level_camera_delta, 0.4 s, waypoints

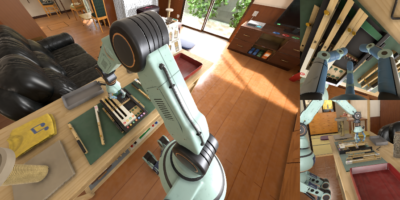R -236 575 440, -4 100 7, 63 -3 77, 40, tips 0 -15 146, 29 17 146, -30 17 147. Base. Camera 673, 0 82 57, 100 0 0

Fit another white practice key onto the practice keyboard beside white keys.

R580496521499409497501t500499499i500500500m500500500 B500500500
